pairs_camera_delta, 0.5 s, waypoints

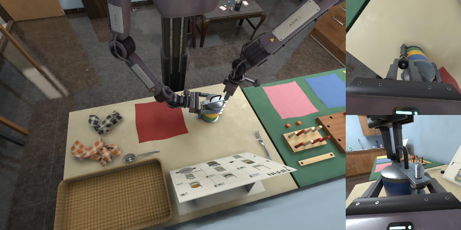R 210 -60 877, 100 8 -4, -9 86 -51, 96. L 283 -99 843, 0 50 86, -56 72 -42, 23. Base. Camera 844, 1 -51 -86

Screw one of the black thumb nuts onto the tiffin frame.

R: position x=+0 y=+0 z=+0 rotation rx=-0.1 ry=+0.1 rz=+0.0 grip=-5 | L: position x=-1 y=-1 z=+0 rotation rx=+0.0 ry=-0.2 rz=-0.1 grip=+15 | base forward=+0 left=+0 turn_left=+0.0
